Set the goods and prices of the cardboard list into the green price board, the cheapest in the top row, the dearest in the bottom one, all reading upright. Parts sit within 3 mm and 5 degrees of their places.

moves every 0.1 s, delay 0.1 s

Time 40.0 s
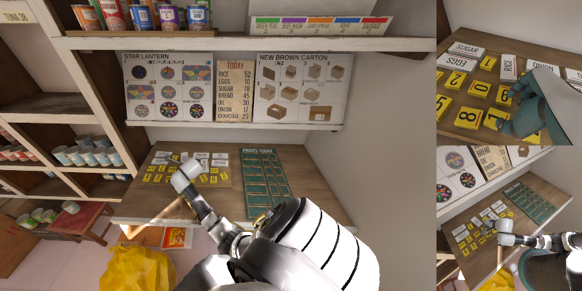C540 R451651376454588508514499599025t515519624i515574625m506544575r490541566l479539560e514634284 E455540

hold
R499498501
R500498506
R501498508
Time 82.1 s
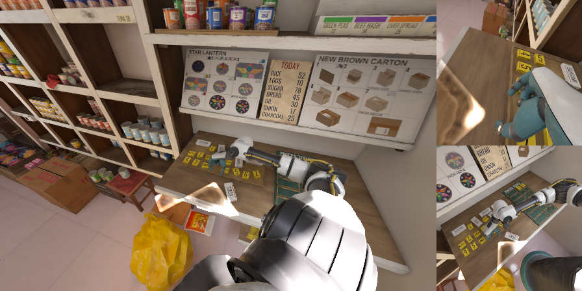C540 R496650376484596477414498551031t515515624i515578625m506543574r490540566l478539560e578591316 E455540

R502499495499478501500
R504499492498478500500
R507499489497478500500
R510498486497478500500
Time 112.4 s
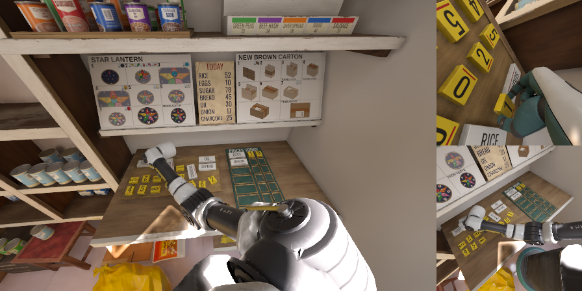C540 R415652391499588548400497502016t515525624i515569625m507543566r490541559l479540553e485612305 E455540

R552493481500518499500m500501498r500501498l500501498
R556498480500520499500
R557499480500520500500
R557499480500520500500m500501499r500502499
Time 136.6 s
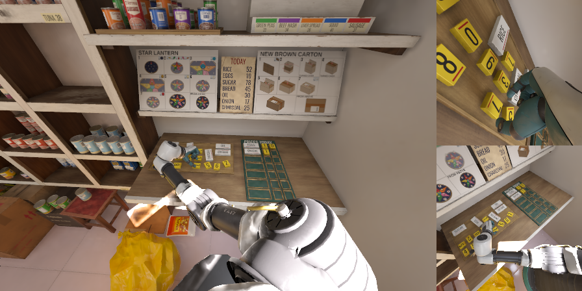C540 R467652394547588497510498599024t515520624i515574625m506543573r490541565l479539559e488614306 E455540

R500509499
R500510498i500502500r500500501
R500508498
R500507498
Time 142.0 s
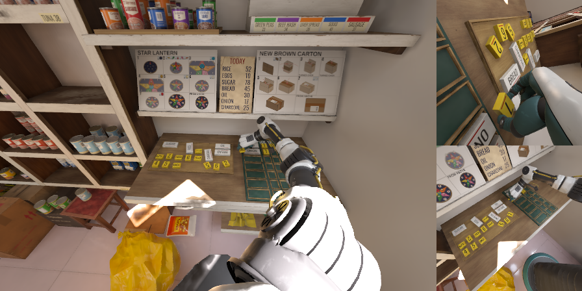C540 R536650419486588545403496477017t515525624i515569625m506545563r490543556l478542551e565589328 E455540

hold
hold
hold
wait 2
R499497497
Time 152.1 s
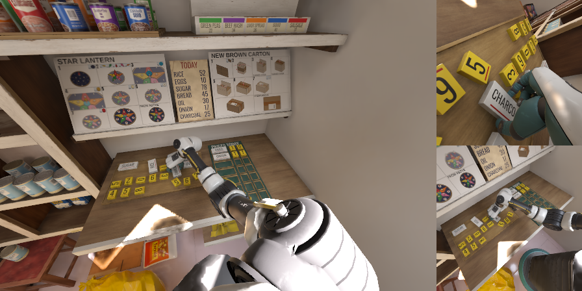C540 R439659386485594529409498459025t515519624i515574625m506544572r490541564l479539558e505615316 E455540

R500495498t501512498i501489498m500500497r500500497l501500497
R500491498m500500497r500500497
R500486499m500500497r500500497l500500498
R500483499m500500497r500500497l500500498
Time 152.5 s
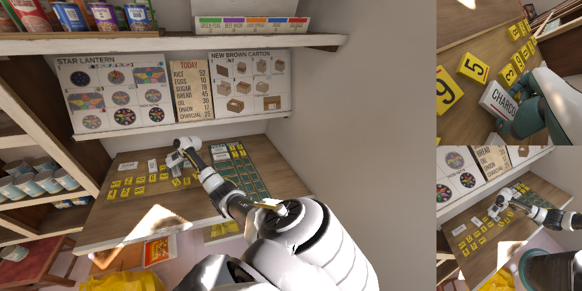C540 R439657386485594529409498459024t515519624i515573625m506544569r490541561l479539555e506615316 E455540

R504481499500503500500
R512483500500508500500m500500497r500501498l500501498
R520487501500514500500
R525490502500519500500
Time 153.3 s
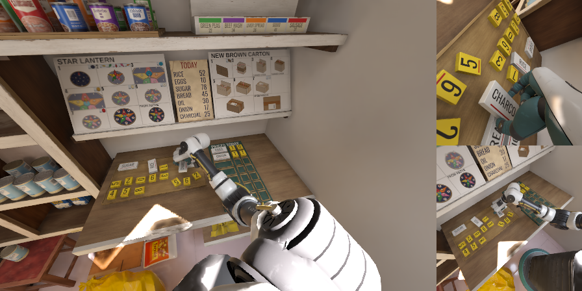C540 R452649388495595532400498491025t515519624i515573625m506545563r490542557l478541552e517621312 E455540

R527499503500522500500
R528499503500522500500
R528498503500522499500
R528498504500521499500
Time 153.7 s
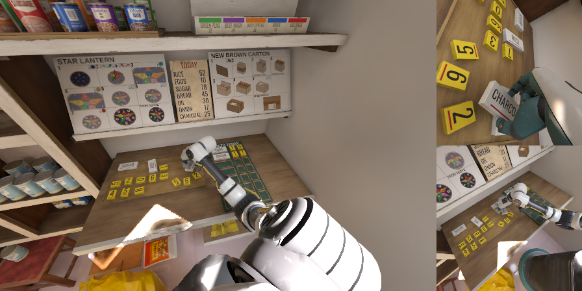C540 R463650390505595532402498520025t515519624i515573625m506545563r490543556l478542551e526624309 E455540

R528498504500522500500
R528498504500522500500
R528498503500522500500
R528498504501522499500
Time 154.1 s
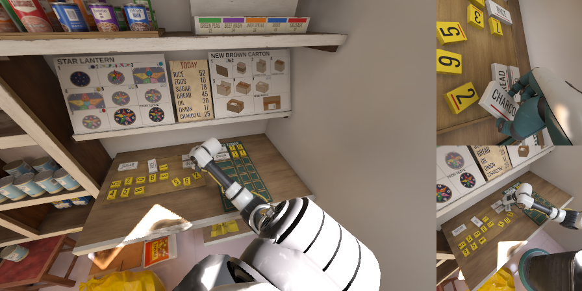C540 R474649392514595529412498547025t515519624i515573625m506545563r490543556l478542551e533625306 E455540

R528499504501522499500
R527499504500522499500
R527498504500521500500
R528498504500521500500
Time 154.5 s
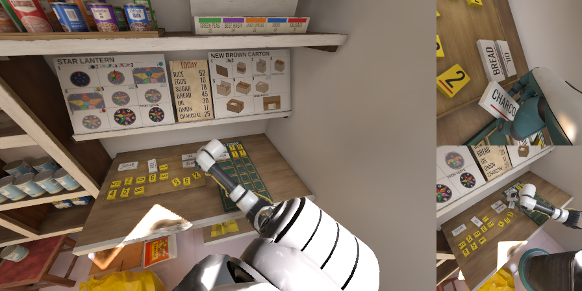C540 R485649393522595524429498571025t515519624i515573625m506545563r490543556l478542551e537626304 E455540

R529498505500522500500
R528498505500522499500
R528499505500522499500
R528499504500522499500
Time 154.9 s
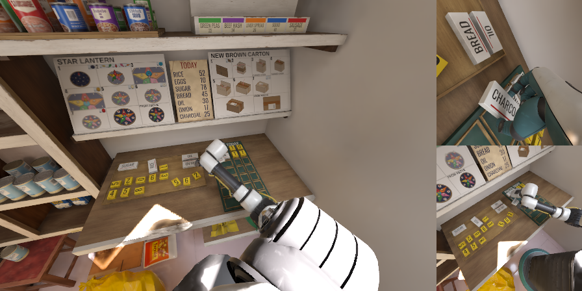C540 R496649395528595517452498588025t515519624i515573625m506545563r490543556l478542551e541625305 E455540

R526498504500520500500
R523498503500517500500
R516498502500512499500
hold
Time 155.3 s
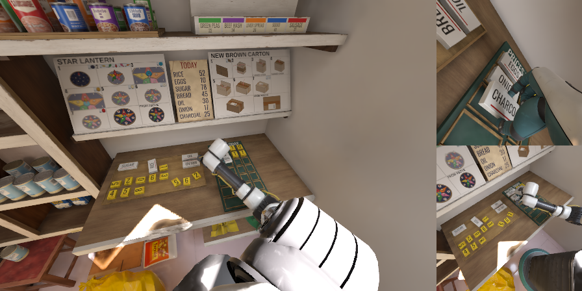C540 R506649397530595509475498597025t515519624i515573625m506545563r490543556l478542551e543624306 E455540

hold
R499498499501500500500
R499498499
hold
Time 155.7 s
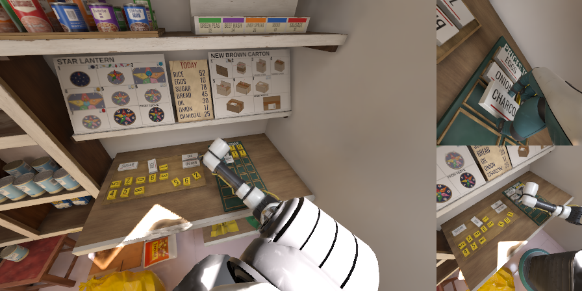C540 R507649397532595509479498598025t515519624i515573625m506545563r490543556l478542551e543623306 E455540

R499499499
R498504500
R497508501
R497511501
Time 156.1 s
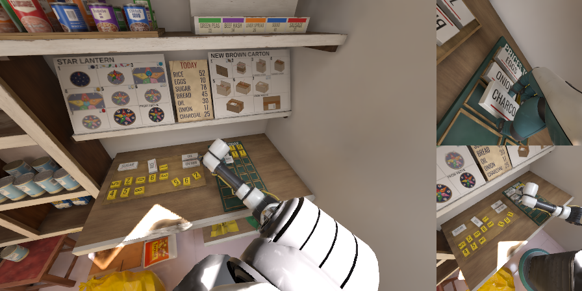C540 R507651397531595509479498598025t515519624i515573625m506545563r490543556l478542551e543624306 E455540

R498511500
R499510499
R500509498
R500507499
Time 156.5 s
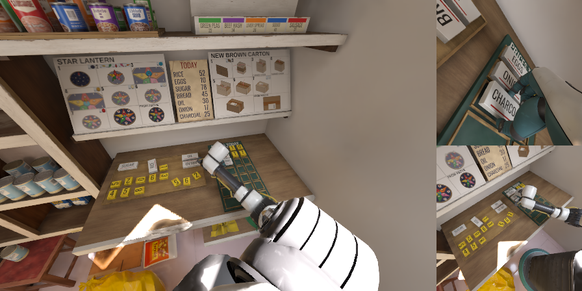C540 R506655398532594509479498598025t515519624i515573625m506545563r490543556l478542551e541625305 E455540

R500505499
hold
hold
hold
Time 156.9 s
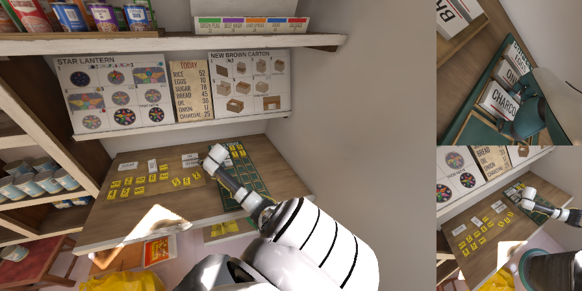C540 R506657398532594509479498598025t514519624i515573625m506545563r490543556l478542551e541625304 E455540

R500500499t501506499i501494499
Rt501500500i500499500
Rt500498500i500502500
Rt500496500i500503500
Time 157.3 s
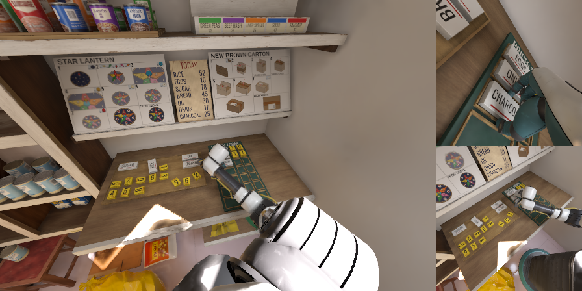C540 R507657398532594509479498598026t514519624i515574625m506545563r490543556l478542551e541625304 E455540

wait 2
Ri500503500
Rt500495500
Ri500504500
Rt500494501
Ri500505501
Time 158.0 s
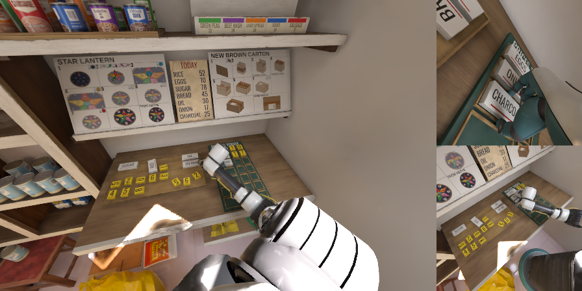C540 R507657398532594509479498598027t514518624i515575625m506545563r490543556l478542551e541625304 E455540

Rt500493501
R499497499
R500493499t500492500i500506500
R500488499t500491500
R500483499
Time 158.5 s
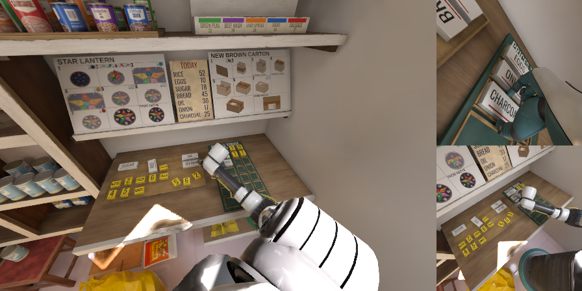C540 R507656398531595509479498598033t514514624i515578625m506545563r490543556l478542551e541625304 E455540

R493481496500498502500t500502500i499503500
R482482489499494504500t500505500i499500500m500500501r500500501l500500501
R471485481498490507500i500498500m500499505r500500503l500498504
R462488475497486509500i500497500m500500506r500499503l500499503
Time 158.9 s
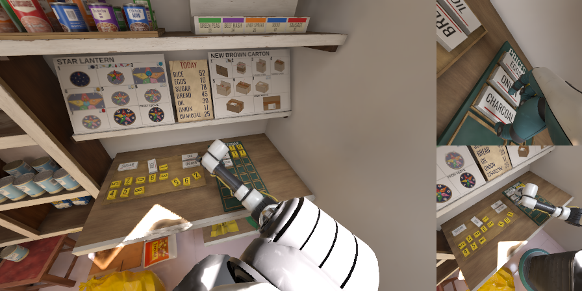C540 R503650395528596510474498597034t514514624i514581625m506545563r490543557l478542551e542624305 E455540

R457492472496484511500t501501500m500500506r500498506l501498505
R455495472495484511500i500499500m500500506r500499504l501500503
R456498473495484511500m500499505r500500504l500500503
R456501473494484510500r500500502l500500502
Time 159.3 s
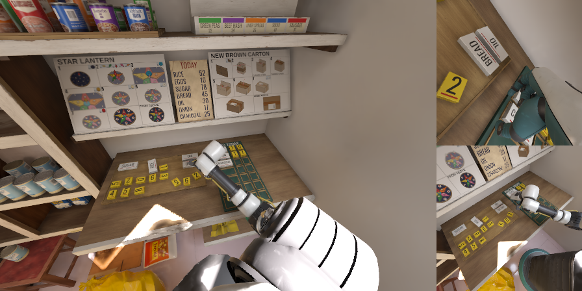C540 R486648386513599508456498590031t515515624i515579625m506544572r490541562l478540557e539627302 E455540

R460503475494485510500r500500502
R465503479495488508500m500500501
R476502485496491506500r500499501l501500501
Rr500499501
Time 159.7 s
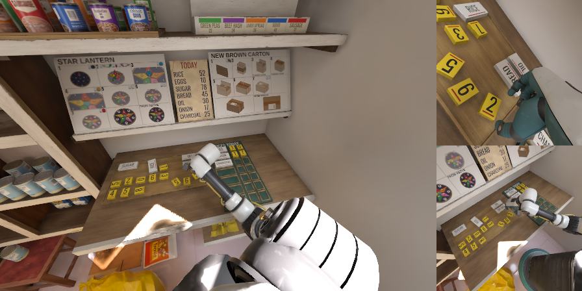C540 R471650377500600503440498580031t515515624i515579625m506543574r490541565l478540558e533630298 E455540

R497499497r500499501
hold
hold
hold
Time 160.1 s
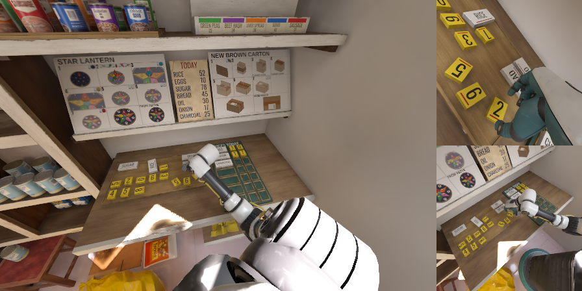C540 R469650376499600501438498579031t515515624i515579625m506543574r490540566l479540559e532630298 E455540

hold
R499499500
hold
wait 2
R499504499t500498500i500502500
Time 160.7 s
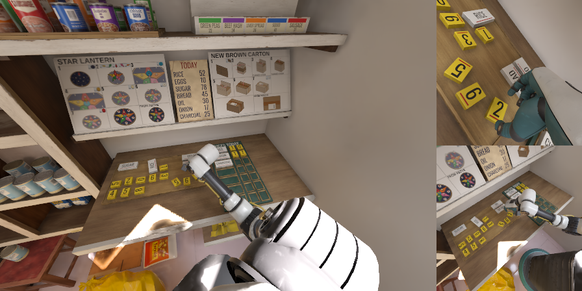C540 R469650376499600501438498579031t515515624i515579625m506543574r490540566l479540559e532630298 E455540

R499510499501501500500
R499514499
R500512499
R500510499
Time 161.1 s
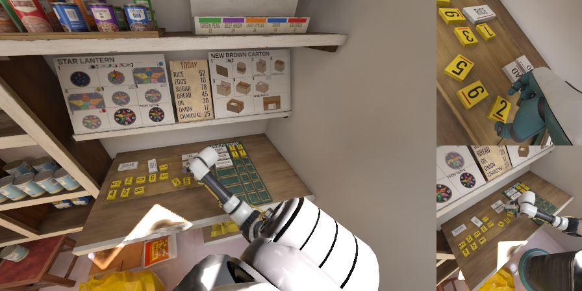C540 R469654376499600502439498579033t515514624i515580625m506543574r490540566l479540559e531631296 E455540

R500509499
R499507499
R499505499
R499502499
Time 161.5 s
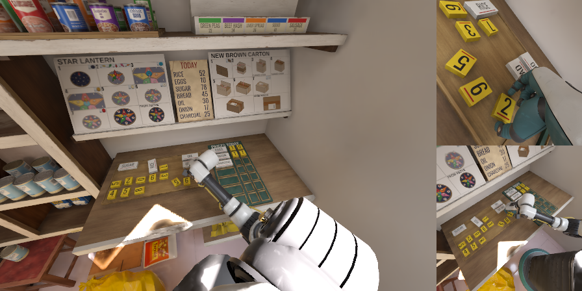C540 R469658376499600502439498579033t515513624i515580625m506543574r490540566l479540559e531631295 E455540

R500500499
hold
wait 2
Rt500505501i500495500
hold
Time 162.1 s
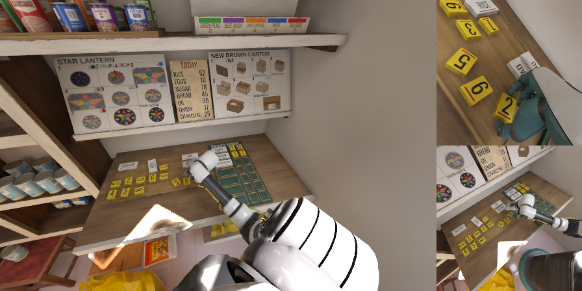C540 R469659376499600502439498579033t515513624i515580625m506543574r490540566l479540559e532631295 E455540

Rt500505500i500495500
Rt500504500i500495500
Rt500502500i501497500
Rt500506499i501493499m500500498r500501499l500500499
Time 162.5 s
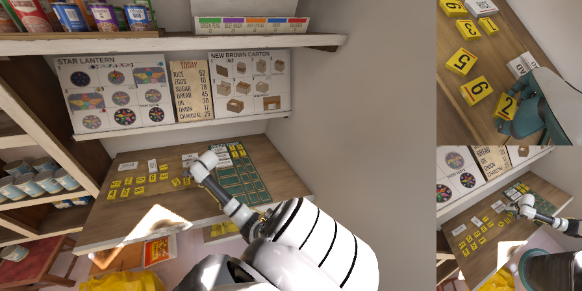C540 R469658376499600502439498579026t515518625i515575626m506543574r490540566l479540559e532631295 E455540

Rt500511498i501490498m500500497r500500497l500500497
Rt501511498i501489498m500500497
R499496499t501512498i501488498m500500497r500500497l501500498
R499492499m500500497r500500497l501501498
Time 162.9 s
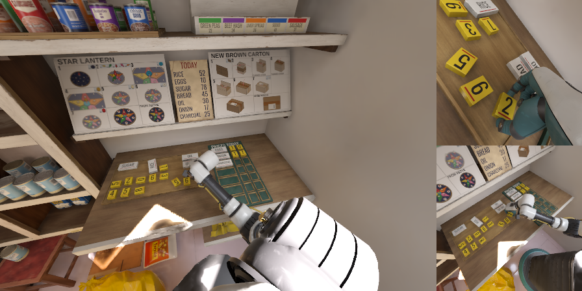C540 R469658376499600502439498579024t515520624i515574625m506543571r490540563l479540556e532631295 E455540

R499487499m500500497r500500497l501501498
R500483499m500500497r500500497l500500498
R506482502500501500500m500500497r500500497l500500498
R518483507500503500500
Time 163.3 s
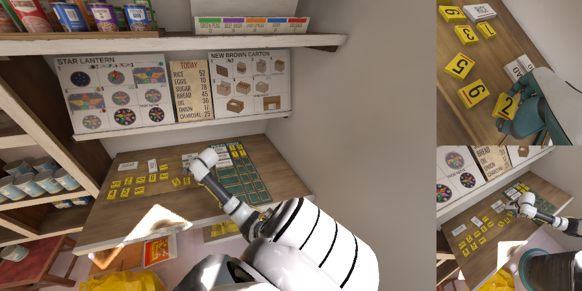C540 R469654376499600502439497579024t515520624i515574625m506544567r490540559l479540554e532631296 E455540

R531486513500506500500m500500497r500501498l500501498
R542491517500509500500
R548494520500510500500
R550497521500511500500m500501499r499501499l500501499
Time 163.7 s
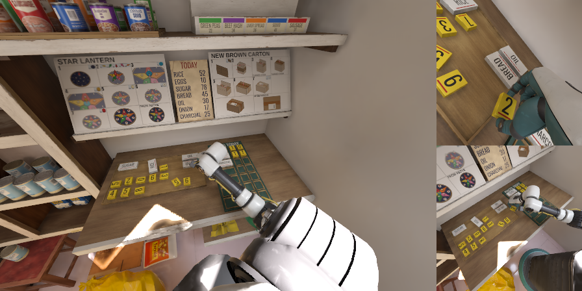C540 R482650382499600502446497584024t515520624i515574625m506544564r491541557l479541552e543626301 E455540

R550497521500511500500
R550498521500511499500
R550499521500510499500m500501499r500502499
R550499522500511500500
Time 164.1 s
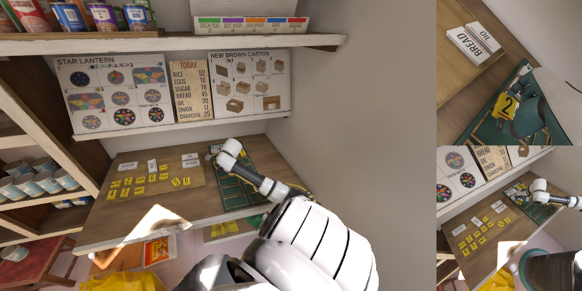C540 R501649390499600502459498591025t515520624i515574625m506545563r490542556l478542551e564614308 E455540

R549499522500511500500
R549498522500511500500
R545498519500509500500
R538498516500508500500
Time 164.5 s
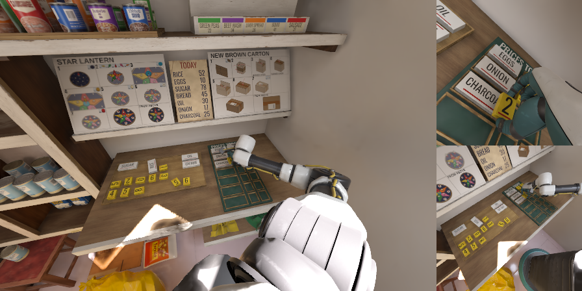C540 R520650398499600502472498596025t515520624i515574625m506545562r490543556l478542551e580594313 E455540

R526498511500506499500
hold
hold
hold
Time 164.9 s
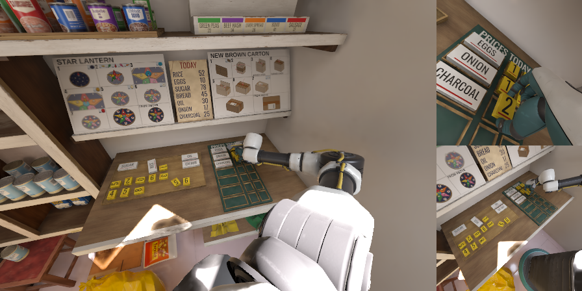C540 R528650402500600502478498598025t515520624i515574625m506545562r490543556l478542551e584580317 E455540

R500502499
R500507499500501500500
R500511499
R500511499
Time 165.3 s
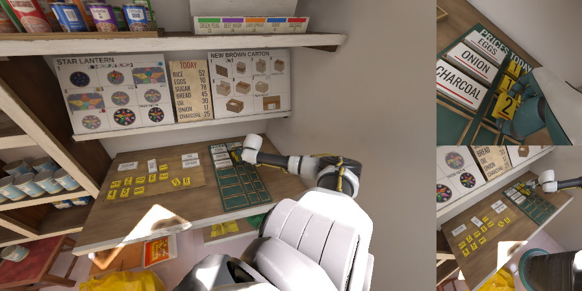C540 R529651402500600502479498598025t515520624i515574625m506545562r490543556l478542551e584583316 E455540

R499510499501500500500
R499509499
R499507499
R499505499
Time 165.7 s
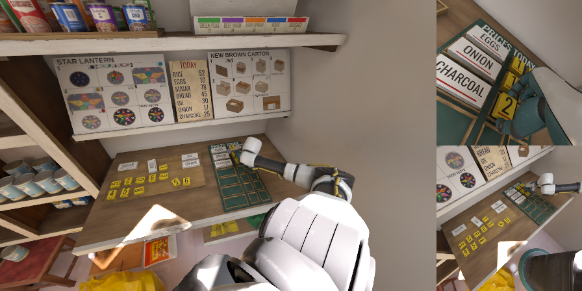C540 R529656402500600502479498598025t515520624i515574625m506545562r490543556l478542551e582592313 E455540

R499502499
R499500499500500500500
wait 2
Rt502509499i501491499
Rt500503500i500497500
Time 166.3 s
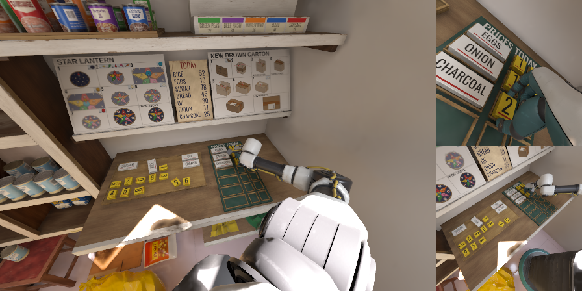C540 R529657402500600502479498598025t515520624i515574625m506545562r490543556l478542551e581594312 E455540

Rt500499500i500501500
Rt500497500i500503500
Rt500496500i500503500
Rt500496500
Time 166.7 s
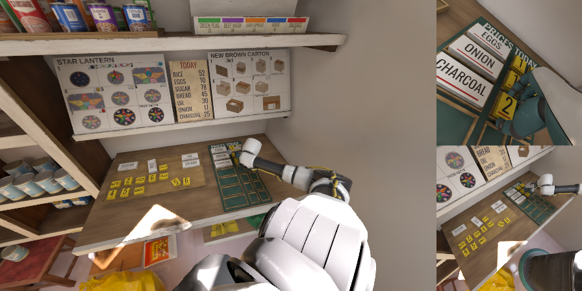C540 R529657402500600502479498598027t515519624i515576626m506545562r490543556l478542551e581594312 E455540

R500499499
Rt500495500i500502500
Rt500494500
Rt500493500
Ri500503500
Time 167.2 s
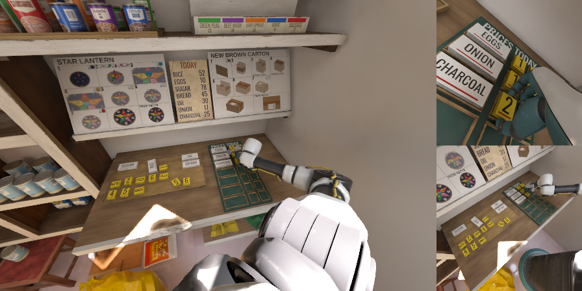C540 R529657402500600502479498598027t515519624i515577625m506545562r490543556l478542551e581594312 E455540

Rt500492501
Ri500504500
R500495499t499491501
R500490499
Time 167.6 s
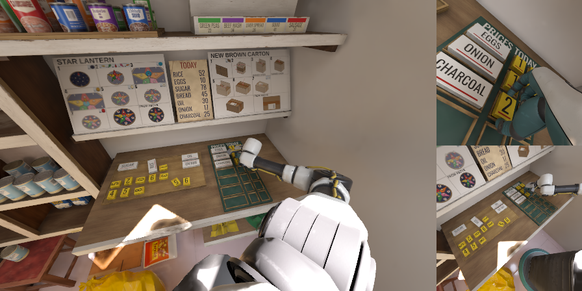C540 R529657402500600502479498598028t516518624i515577625m506545562r490543556l478542551e581594312 E455540

R499485499t499491500
R496481499t500499500i500502500
R486481501500504502500t501504500i500499500m500499502r500499501l500499501
R473483503500509503500m500499505r500499502l500500503
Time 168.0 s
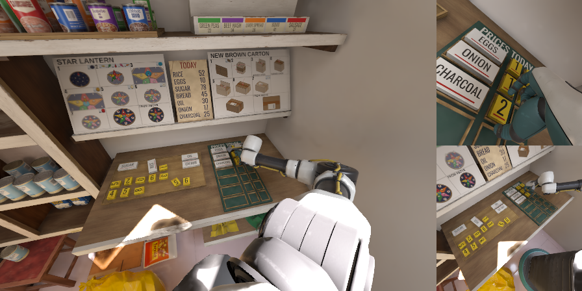C540 R528652402500600502479498598037t515511625i515580625m506545562r490543556l478542551e583588314 E455540

R457487505499514505500t500503500i500498500m500500506r500498506l500499503
R448491505499516505500m500500506r500499504l501498506
R442495506500518506500m500500506r500497504l500499503
R441498506500518506500m500499505r500498503l500500503
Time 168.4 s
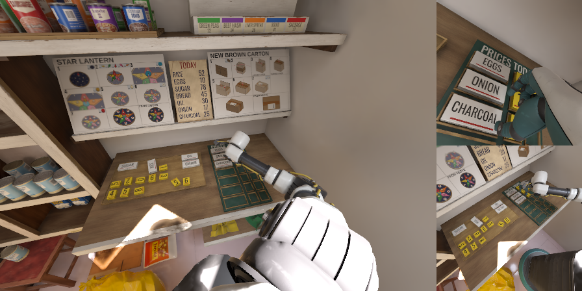C540 R512648404493600502498498600032t515514625i515579625m506544570r490541561l478540556e568606313 E455540

R443501506501518506500r500499503l500500502
R445502505501518506500
R452504503501516505500m500500501
R461503502501512504500r500501501
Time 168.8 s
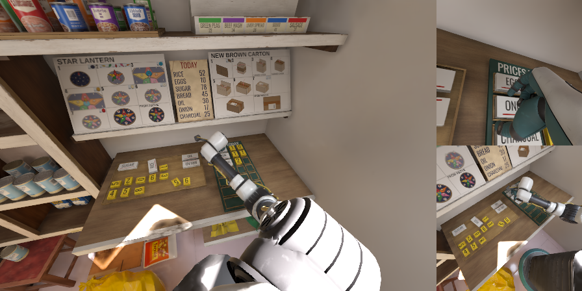C540 R491649407486599505522498598031t515515625i515578625m506544574r490539564l478540558e536621312 E455540

R478502501501507502500r500501501l501499501
Rr500501501
R500498499r500500501
hold
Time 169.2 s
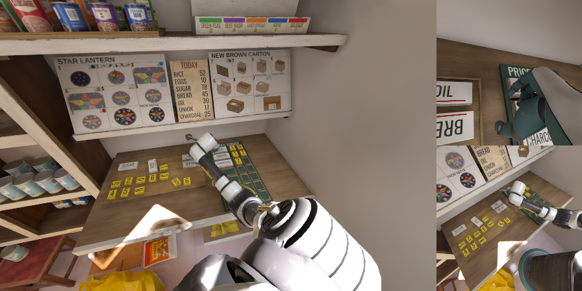C540 R483650408484598507530498595032t515515625i515578625m506544574r490540565l479539559e523622312 E455540

hold
hold
B500500501
B500500506
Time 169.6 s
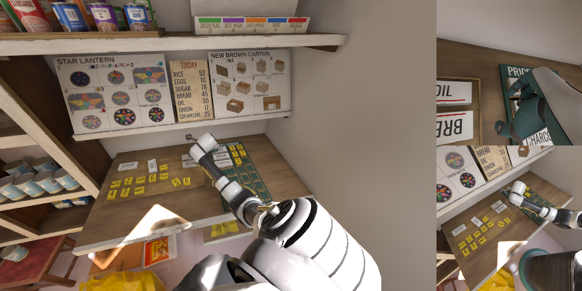C540 R483650408484598507530498595032t515515625i515578625m506544574r490540566l479539560e522622312 E455540

B500500517
R500498499 B500500531
B500500544
B500500555
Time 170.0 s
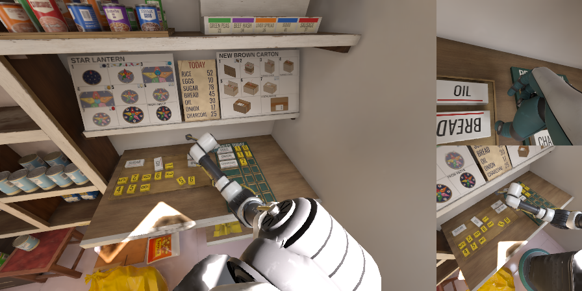C540 R483650408484598507530498595032t515515625i515578625m506544574r490540566l479539560e523622311 E455540

B500500564
B500500572
B500500577
B500500580
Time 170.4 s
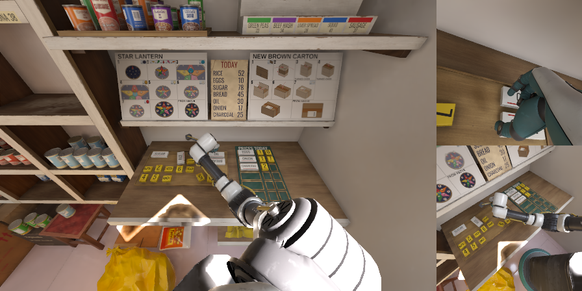C540 R483650408484598507530498595032t515515625i515578625m506544574r490540566l479539560e524622311 E455540

B500501581
B500501580
B500500576
B500500570
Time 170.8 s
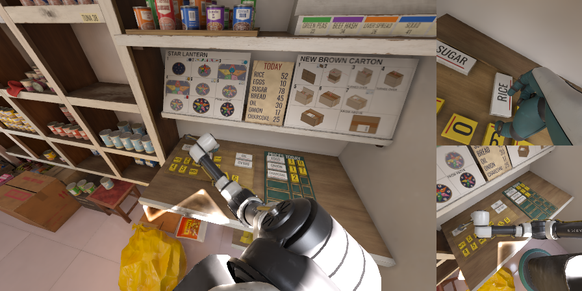C540 R483650408484598507530498595032t515515625i515578625m506544574r490540566l479539560e524622311 E455540

B500500562
B500500551
B500500540
B500500528
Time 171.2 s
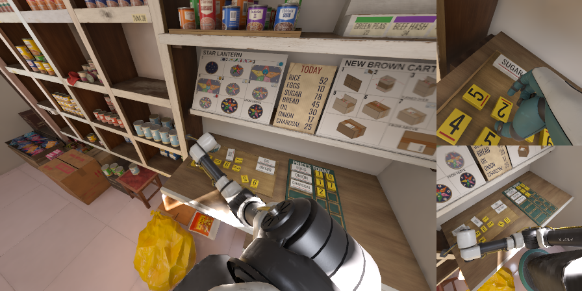C540 R483650408484598507530498595032t515515625i515578625m506544574r490540566l479539560e524622311 E455540

B500500515
hold
hold
hold
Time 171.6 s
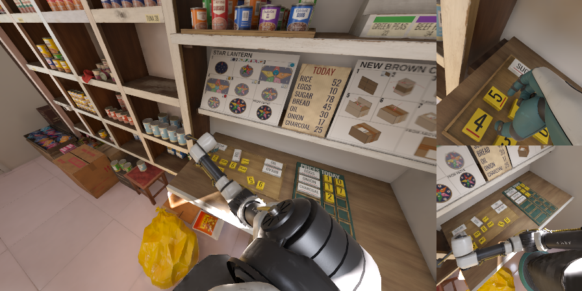C540 R483650408484598507530498595032t515515625i515578625m506544574r490540566l479539560e522622312 E455540

hold
hold
R498499502500504500500
R497500506500508500500t500505500i500495500m500500499r500500499
R495500510500511500500t500504500i500497500m500499500r500501500
